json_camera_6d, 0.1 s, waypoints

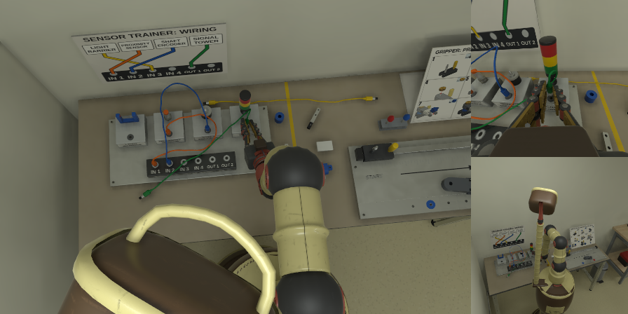R 41 -101 1446, -24 -65 72, 97 -20 13, 14. Camera 1485, 0 -26 -96
{"arm": {"position": [0.041, -0.101, 1.446], "rotation": [-0.060, -0.735, -0.676, 0.970, -0.203, 0.135], "gripper": 0.014}}

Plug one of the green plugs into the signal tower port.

{"arm": {"position": [0.041, -0.101, 1.446], "rotation": [-0.047, -0.735, -0.676, 0.969, -0.197, 0.147], "gripper": 0.000}}
